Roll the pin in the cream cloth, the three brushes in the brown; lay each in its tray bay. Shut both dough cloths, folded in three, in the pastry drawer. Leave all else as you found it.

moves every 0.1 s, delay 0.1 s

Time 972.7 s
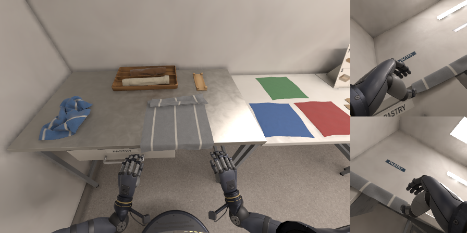C549 R544644314471521593494402520045t515517624i521577625m504577625r488577622l473579609e614612230 L465644311521521595495598480045t515483624i521423625m504423625r488422622l472421609e392615233 E497549

hold
L500500501
hold
hold
R500502503501501501500t500496500i500504500m500504500r500504500l500504500 L500502502501499499500t500504500i500496500m500496500r500496500l500496500
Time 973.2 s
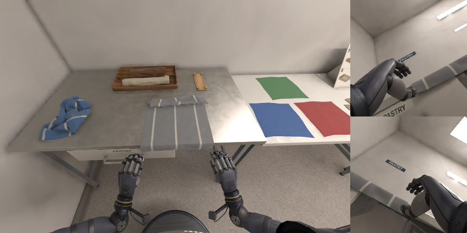C549 R544644314471521593494402520045t515517624i521577625m504577625r488577622l473579609e614612230 L465644311521521595495598480045t515483624i521423625m504423625r488422622l472421609e392615233 E497549

R501505506503502501500t500492500i500507500m500508500r500508500l500507500 L501504504502498499500t500507500i500493500m500493500r500493500l501495500
R502508509504503501500t500493500 L502507506504497500500
R502509511505504501500l500504500 L502509508505496500500i500496500l501497500
R501509513506504501500 L502508510506496499500l500498500
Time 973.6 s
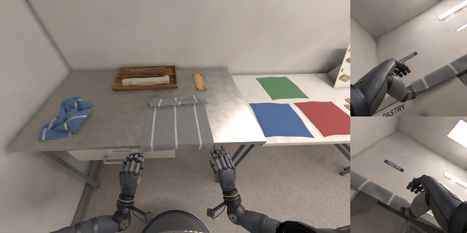C549 R545646317473517595496401516057t515511624i521583625m504583625r488584622l473585609e611615231 L465646313519517597496599483057t515489624i521417625m504417625r488417622l473416609e395617234 E497549

R501508514506504502500 L501507510506496499500l500498500
R501507513505504502500 L501507510505496499500
R501505513505504501500 L501505510505496499500
R500503514504503501500 L501502510504497499500
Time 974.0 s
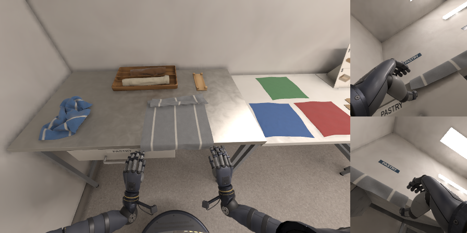C549 R545649322479508597499400508060t515509624i521584625m504584625r488585622l473587609e604621235 L466649317513508599499600492059t515490624i521416625m504416625r488416622l473413609e403622237 E497549

R499501514503502501500 L500501511503498499500
R499500514501501500500 L499500512
R500500514 L499500512
R500500515 L500500511
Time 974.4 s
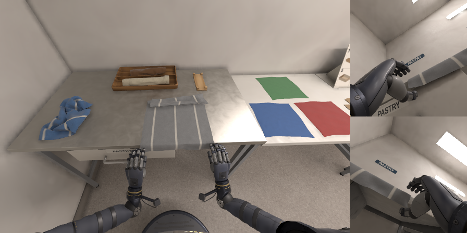C549 R545650329482503598500400503060t515509624i521584625m504584625r488585622l473587609e599624239 L465649322510503599500600497059t515490624i521416625m504416625r488416622l473413609e407625240 E497549

R499500514 L500500511
R499500512 L500500510
R500500509 L500500507
L500500503
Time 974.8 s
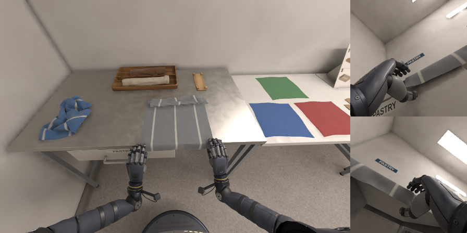C549 R545650335482503598500400503060t515509624i521584625m504584625r488585622l473587609e598624243 L465649327510503599500600497059t515490624i521416625m504416625r488416622l473413609e408625243 E497549

hold
hold
hold
R500498500 L500499500
R500497500 L500497500
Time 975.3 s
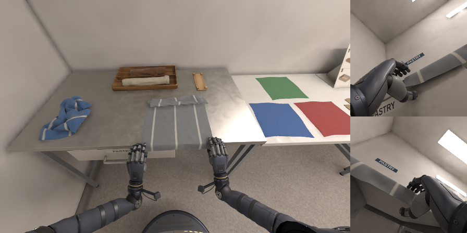C549 R545650336482503598500400503060t515509624i521584625m504584625r488585622l473587609e598625244 L465649328510503599500600497059t515490624i521416625m504416625r488416622l473413609e408625243 E497549

R500495500 L499496500500500501500
R499493500 L499495500
R499494498 L500494500
R500496496 L500495500
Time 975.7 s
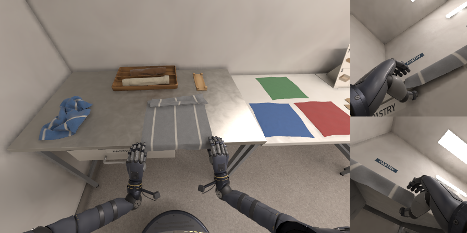C549 R545648336482504598500400503060t515509624i521584625m504584625r488585622l473587609e599624243 L465648328510503599499600497059t515490624i521416625m504416625r488416622l473413609e407624243 E497549

R501498494 L500496500
R501499493 L500496500
R500498493 L500496499
R500498494 L500496499
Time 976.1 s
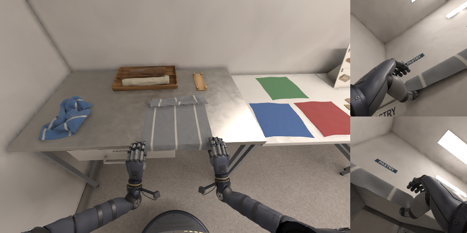C549 R545646334482504598500400504060t515509624i521584625m504584625r488585622l473587609e600623241 L465646328510503599500600497059t515490624i521416625m504416625r488416622l473413609e406624243 E497549

R500496495 L500496499
R500494496 L500496499
R500494497 L500496498
R500494497 L500496498
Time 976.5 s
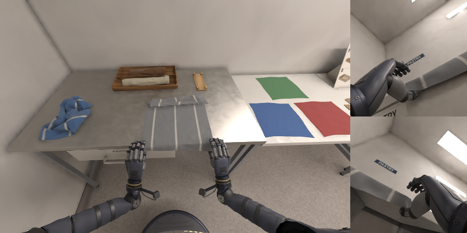C549 R545645331482504598500400504060t515509624i521584625m504584625r488585622l473587609e602622240 L465644328510503599499600497059t515490624i521416625m504416625r488416622l473413609e405623242 E497549

R500495497 L500497498
R500497498 L500498499
R500498499
hold
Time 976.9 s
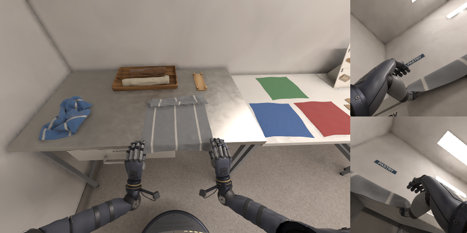C549 R545643330482504598500400504060t515509624i521584625m504584625r488585622l473587609e603621239 L465642327510503599499600497059t515490624i521416625m504416625r488416622l473413609e404623242 E497549

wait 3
Rt500502500i500499500m500499500r500499500l500498500 Lt500498500m500501500r500501500l500501500
Rt500507500i500495500m500495500r500495500l500494500 L500501499t500494500i500505500m500505500r500505500l500505500
R501501500500500499500 Ll500505500
R501502500i500495500m500495500r500495500l500495500 L500501499t500495500i500505500m500505500r500505500l500505500
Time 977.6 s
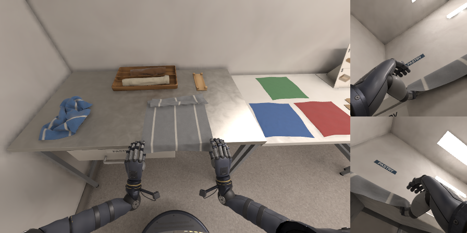C549 R545643330482503598500400503053t515513624i521581625m504582625r488582622l473583609e603621239 L465643327510503599499600497053t515487624i521418626m504419625r488418622l473417609e404623242 E497549

Rt500504500i500495500m500495500r500495500l500494500 L500502499t500496500i500505500m500505500r500505500l500505500
R500501499t500503500i500495500m500495500r500495500l500494500 L500502499t500496500i500505500m500505500r500505500l500505500
R500502499t500503500i500495500m500495500r500495500l500495500 L500501499i500505500m500505500r500505500l500505500
Rt500503500i500495500m500495500r500495500l500495500 L500501499t500497500i500505500m500505500r500505500l500505500
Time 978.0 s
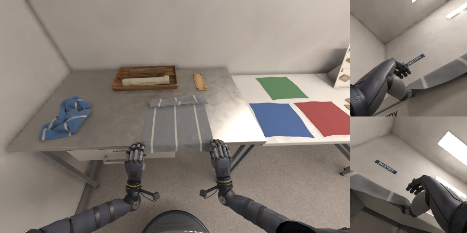C549 R545643330482504598499400503042t515518624i521575625m504575625r488576622l473576609e603621239 L465643326510503599499600497042t515482624i521424626m504425625r488425622l473423609e404623242 E497549

R499501500t500504500i500495500m500495500r500495500l500495500 L500502499t500496500i500505500m500505500r500505500l500505500
R500501499t500504500i500495500m500495500r500495500l500495500 Li500505500m500505500r500505500l500505500
R500502499t500504500i500495500m500495500r500495500l500495500 L500501499t500496500i500506500m500505500r500505500l500505500
Rt500504500i500495500m500495500r500495500l500495500 L500502499t500496500i500506500m500505500r500505500l500505500
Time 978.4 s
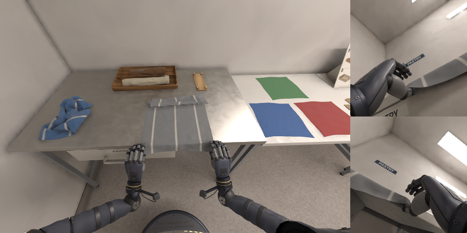C549 R545644330482504598499400503032t515522624i521569625m504569625r488570622l473570609e603622239 L465644326510503599499600497032t515478624i521431626m504431625r488431622l473429609e404623242 E497549

R500501500t500504500i500495500m500495500r500495500l500495500 Lt500496500i500506500m500505500r500505500l500505500
R500501500t500504500i500495500m500495500r500495500l500495500 L501501500t500496500i500506500m500505500r500505500l500505500
R500502499t500504500i500495500m500495500r500495500l500495500 L501501499t500496500i500506500m500505500r500505500l500505500
Rt500504500i500495500m500495500r500495500l500496500 L500502499t500496500i500506500m500505500r500505500l500505500
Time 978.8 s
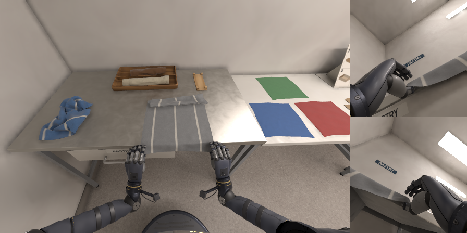C549 R545645329482504598499400503021t515527624i521563625m504563625r488563622l473564609e603622239 L465645326510503599499600497021t515474624i521438626m504438625r488437622l473436609e405623242 E497549

R500502499t500505500i500495500m500495500r500495500l500495500 Lt500496500i500506500m500505500r500505500l500505500
Rt500505500i500495500m500495500r500495500l500496500 L500501499t500495500i500506500m500505500r500505500l500505500
R500501500t499505500i500494500m500495500r500495500l500495500 L500501499t500495500i500506500m500505500r500505500l500505500
R500501500t499505500i500494500m500495500r500495500l500495500 L500502499t500495500i500507499m500505500r500505500l500505500
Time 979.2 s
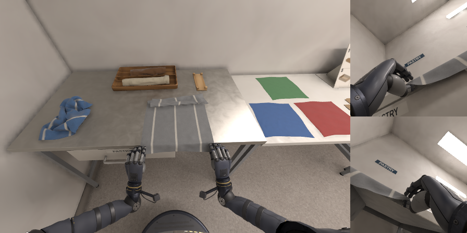C549 R545645329482504598499400503010t516532624i521556626m504557626r488557622l473558609e602622239 L465645325510503599499600497009t515468624i521445626m504444625r488443622l472442609e405623241 E497549

R500501499t500505500i500494500m500495500r500495500l500495500 Lt500495500i500507499m500505500r500506500l500505500
R500501499t500505500i500494499m500494500r500494500l500495500 L500501499t500495500m500505500r500506500l500505500
R500502499t500505500i500495499m500494500r500494500l500495500 L500501499t499495500m500505500r500506500l500505500
Rt500506500 Lt500493499m500505499
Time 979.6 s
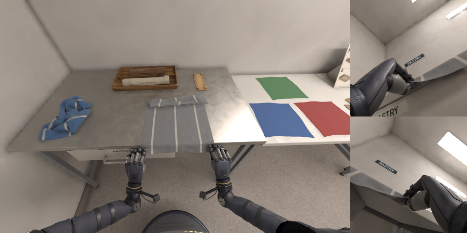C549 R545646329482504598499400503000t515536625i521551626m504551626r488551622l473552609e602622239 L465646325510503599499600497000t515465625i521451625m504450626r488450622l472448609e405624241 E497549

Rt500507500i500496499m500496499 Lt500495499m500501499
Ri499497499m500498499 Lt501485495i499507497m500504498
Rt502516494i498491496m501494497 Lt503475490i498513494m500507496
Rt503527488i498485493m501491495 Lt504467485i498518492m501509495
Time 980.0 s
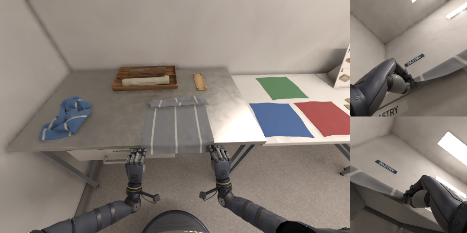C549 R545646329482504598499400503000t514538626i521551626m504549627r488548622l473549609e602622239 L465646325510503599499600497000t514464625i521451625m504451626r488453622l472451609e405624241 E497549

Rt505534483i498480491m501489494
hold
hold
hold
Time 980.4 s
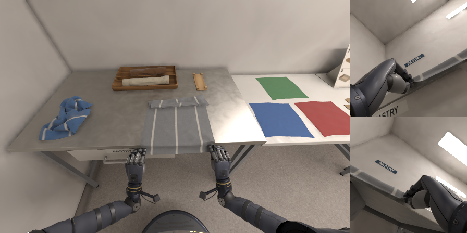C549 R545646329482504598499400503000t513541625i521550625m502547626r488547622l473549609e602622239 L465646325510503599499600497000t514462625i521452625m505452625r488453622l472451609e405624241 E497549

hold
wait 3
R500491501499500500500 L500492500499500500500
R500481501498501500500e509494492 L500482501497500500500
R500472500497501500500 L500472501496500500500
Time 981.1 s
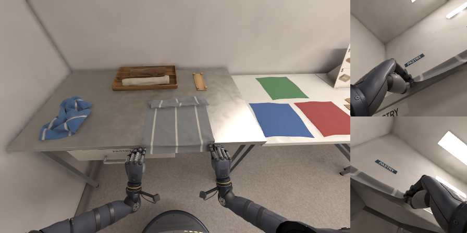C549 R545643329482505598499400504000t513541624i521549625m502547626r488547622l473549609e603622238 L465644325510505599500600495000t514462625i521452625m505452625r488453622l472451609e404623241 E497549

R500465500495500500500 L499465502495500500500
R501461503493500499500 L499462505493500501500
R501461507492500498500 L500462508492500501500
R500462511492500498500 L499462512492500501500
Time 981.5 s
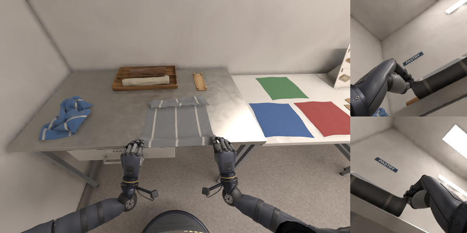C549 R545629330483514598498401514000t513541624i521550625m502547626r488547622l473549609e611616235 L465629327510514599499599486000t514462625i521452625m505451625r488453622l472451609e396618239 E497549

R499463514492500499500 L499462515491500501500
R499463517491500499500 L499462516491500501500
R500463518491500498500 L499463517492500501500e491491511
R500463518492500498500 L499463517492500501500e493491515
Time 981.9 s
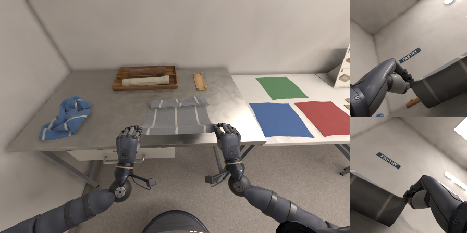C549 R545612337483527595495404527000t513541624i521550625m502547626r488547622l473549609e616611235 L465613333509528596497596472000t514462624i521452625m505451626r488453622l472451609e391613240 E497549

R500464518493501499500 L499464517492500500500e496493516
R499465518494501499500 L499465518494500500500e498493519
R499465518495500499500 L499466519495500501500e499493523
R500466519495500499500 L499466519495500501500e499491526
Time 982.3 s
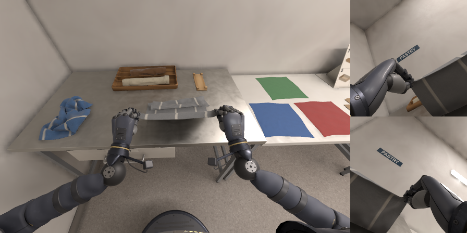C549 R545597345484537592494407537000t513541624i521550625m502547626r488547622l473549609e617610241 L465597341509538592497593463000t514462624i521452625m505451626r488453622l472451609e388610247 E497549

R500467520495500499500 L499466520495500500500e500490528
R499467521495500499500 L499467521495500500500e501488530
R499467521495500499500 L499467521495500501500e501485531
R499467521495500500500 L499467521495500501500e502483532
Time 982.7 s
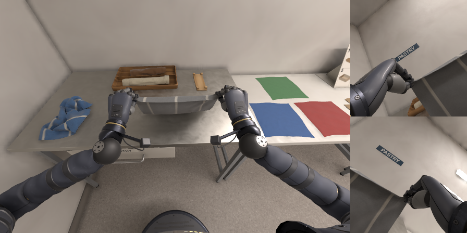C549 R544582353485544589492410543000t513542624i521550625m502547626r488547622l473549609e620605256 L464582350509545589496589455000t514462624i521452625m505451626r488453622l472451609e388605260 E497549

R499467521495500500500 L499467521495500500500e503481531
R500467521494500499500 L499467521495500500500e503479530
R500467521495500499500 L499466521495500500500e504477530
R499467520495500499500 L499467520495500501500
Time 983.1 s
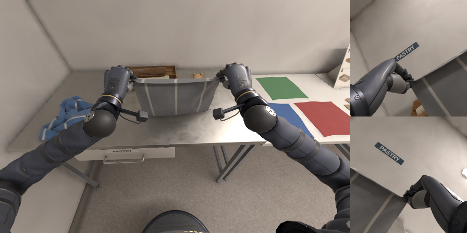C549 R544568363485551585491414550000t513542624i521550625m502547626r488547622l473549609e620596272 L464568360508551585495586449000t514462624i521452625m505451626r488453622l472451609e390597274 E497549

R499466520495500499500 L499466519495500501500
R500465518495500499500 L499465518495500500500
R500465517496500500500 L499465517496500500500
R499464516496500500500 L499465517496500500500e505473521
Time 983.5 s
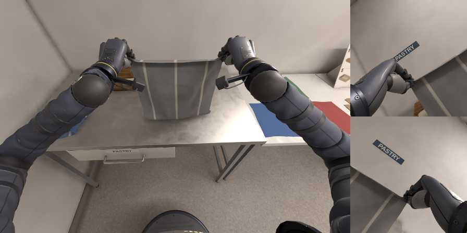C549 R544553371486557581490418557000t513542624i521550625m502547626r488547622l473549609e617587285 L464553368508558581495581442000t513462624i521452625m505451626r488453622l472451609e393587286 E497549

R499464516496500499500 L499465517496500500500
R499465516497500499500e490474522 L498465516496500501500
R500465516497500500500 L499464515497500501500
R500464515497500500500 L499464515497500500500
